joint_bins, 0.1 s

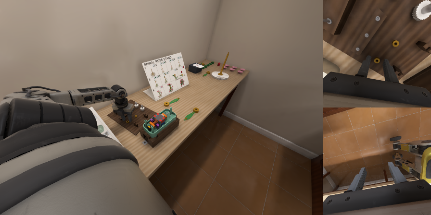R joints 103 56 -76 125 -69 106 -17, 328 -201 345, 0 0 -100, -100 0 0, 60. L joints -42 69 24 95 -108 72 -150, 268 539 33, 0 0 -100, 55 -83 0, 34. Torso joints 470. Base. Head 45 42. Camera 99 59 549, 52 53 -67, 71 -71 0

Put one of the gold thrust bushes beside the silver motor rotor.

128 128 128 128 128 128 128 139 130 129 124 126 128 126 128 78 128 128 128 128 128 128
